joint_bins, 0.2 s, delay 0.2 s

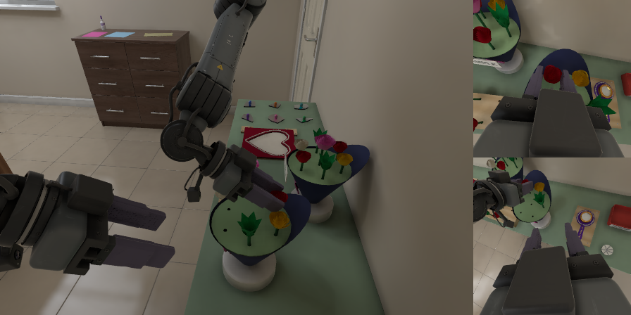R joints 67 71 -116 117 0 -8 62, 428 -209 280, 49 58 -65, 77 -64 0, 50. L joints 52 7 -103 77 -32 -88 147, 508 19 194, 77 31 -57, 36 -93 -1, 37. Torso joints 646. Base. Camera 620 -358 559, -38 72 -58, 88 47 0

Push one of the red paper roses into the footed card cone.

128 128 128 128 128 128 128 135 128 128 128 128 128 128 128 130 128 128 128 128
